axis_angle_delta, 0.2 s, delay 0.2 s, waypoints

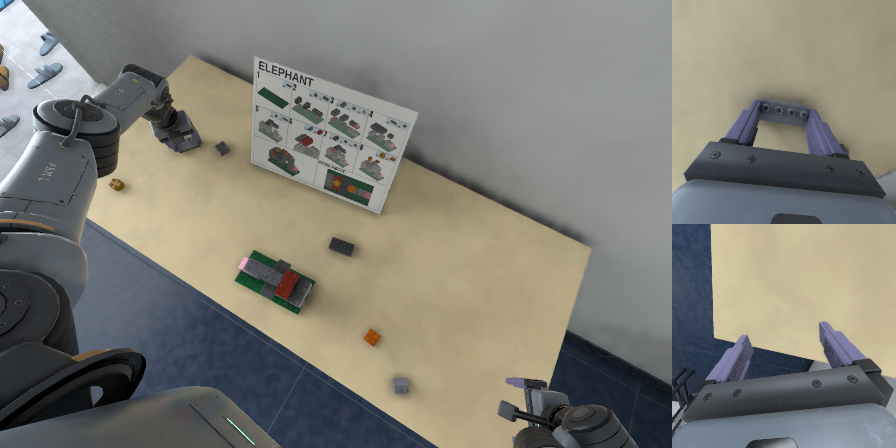R 329 -330 110, 0 0 -100, 84 54 0, 94. L 397 752 21, 9 16 -98, 87 -50 0, 63. Base. Camera 205 34 837, 29 22 -93, 60 -80 0

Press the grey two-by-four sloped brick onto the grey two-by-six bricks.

left position: -0.3 -1.4 1.8; rotation: -0.18 0.93 -0.33 0.3; gripper: 5.3
base: 0.0 0.0 0.0
